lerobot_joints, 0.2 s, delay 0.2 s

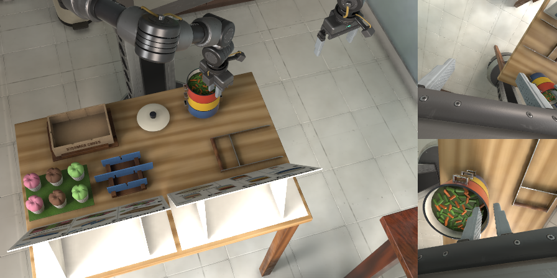R joints 107 -13 -115 107 -58 8 -76, 381 50 156, 0 0 -100, 97 24 0, 23. L joints -38 140 32 106 -61 31 145, 496 394 330, 0 0 -100, 0 -100 0, 110. Torso joints 780. Base. Camera 1167 -431 1475, -42 25 -87, 46 89 3
{"right_j1.pos": 107.1, "right_j2.pos": -12.5, "right_j3.pos": -115.1, "right_j4.pos": 106.9, "right_j5.pos": -58.0, "right_j6.pos": 8.0, "right_j7.pos": -75.7, "right_grip.pos": 21, "left_j1.pos": -38.3, "left_j2.pos": 140.4, "left_j3.pos": 32.5, "left_j4.pos": 106.2, "left_j5.pos": -61.4, "left_j6.pos": 30.6, "left_j7.pos": 144.8, "left_grip.pos": 100, "t1.pos": 779.8, "forward.pos": 0.0, "left.pos": 0.0, "turn_left.pos": 0.0}

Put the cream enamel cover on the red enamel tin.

{"right_j1.pos": 110.7, "right_j2.pos": -4.1, "right_j3.pos": -115.9, "right_j4.pos": 124.8, "right_j5.pos": -56.3, "right_j6.pos": 2.5, "right_j7.pos": -88.8, "right_grip.pos": 44, "left_j1.pos": -38.4, "left_j2.pos": 140.4, "left_j3.pos": 32.5, "left_j4.pos": 106.1, "left_j5.pos": -61.3, "left_j6.pos": 30.6, "left_j7.pos": 144.7, "left_grip.pos": 100, "t1.pos": 780.0, "forward.pos": 0.0, "left.pos": 0.0, "turn_left.pos": 0.0}
